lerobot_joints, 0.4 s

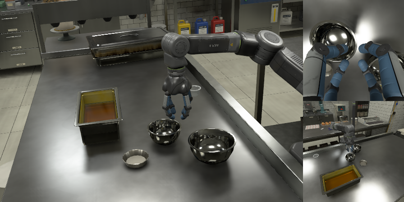R joints 68 62 94 80 117 -99 80, 516 -187 117, 0 0 -100, -42 91 0, 35, tips 0 -26 146, 25 0 147, 0 26 147, -25 0 147. Camera 775 889 684, -14 -90 -42, -98 18 -7
{"j1.pos": 67.8, "j2.pos": 62.1, "j3.pos": 94.4, "j4.pos": 80.3, "j5.pos": 117.0, "j6.pos": -98.6, "j7.pos": 80.5, "grip.pos": 24, "thumb_x.pos": 0.0, "thumb_y.pos": -25.8, "thumb_z.pos": 146.2, "index_x.pos": 25.2, "index_y.pos": -0.1, "index_z.pos": 146.7, "middle_x.pos": 0.0, "middle_y.pos": 25.5, "middle_z.pos": 146.7, "ring_x.pos": -25.1, "ring_y.pos": 0.0, "ring_z.pos": 147.1}

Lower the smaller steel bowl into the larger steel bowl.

{"j1.pos": 68.7, "j2.pos": 63.4, "j3.pos": 93.3, "j4.pos": 83.2, "j5.pos": 116.0, "j6.pos": -96.1, "j7.pos": 81.5, "grip.pos": 17, "thumb_x.pos": 0.0, "thumb_y.pos": -20.1, "thumb_z.pos": 143.8, "index_x.pos": 15.5, "index_y.pos": -0.1, "index_z.pos": 142.7, "middle_x.pos": -0.1, "middle_y.pos": 15.8, "middle_z.pos": 142.7, "ring_x.pos": -14.3, "ring_y.pos": 0.0, "ring_z.pos": 142.5}
